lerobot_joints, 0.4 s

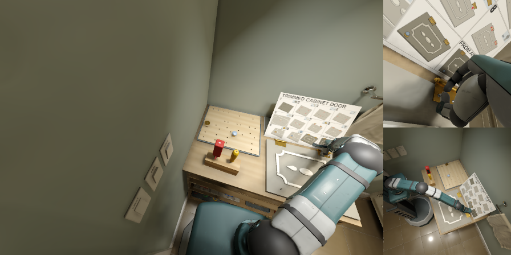R joints 38 69 62 10 -17, 646 -451 33, -7 -17 -98, 91 -41 1, 0, tips 18 35 106, 19 54 108, 7 45 63. Torso joints 671. Base. Camera 13 194 816, 60 18 -78, 28 -96 0
{"j1.pos": 38.0, "j2.pos": 68.6, "j3.pos": 62.4, "j4.pos": 10.3, "j5.pos": -17.2, "grip.pos": 0, "thumb_x.pos": 17.6, "thumb_y.pos": 34.9, "thumb_z.pos": 106.4, "index_x.pos": 18.8, "index_y.pos": 53.6, "index_z.pos": 108.1, "middle_x.pos": 6.7, "middle_y.pos": 45.1, "middle_z.pos": 63.2, "t1.pos": 670.5, "forward.pos": 0.0, "left.pos": 0.0, "turn_left.pos": 0.0}

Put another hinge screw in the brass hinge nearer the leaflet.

{"j1.pos": 38.0, "j2.pos": 68.8, "j3.pos": 62.3, "j4.pos": 10.1, "j5.pos": -17.2, "grip.pos": 3, "thumb_x.pos": 17.6, "thumb_y.pos": 31.4, "thumb_z.pos": 106.6, "index_x.pos": 18.9, "index_y.pos": 56.3, "index_z.pos": 108.0, "middle_x.pos": 6.7, "middle_y.pos": 45.1, "middle_z.pos": 63.1, "t1.pos": 670.5, "forward.pos": 0.1, "left.pos": 0.0, "turn_left.pos": 0.0}
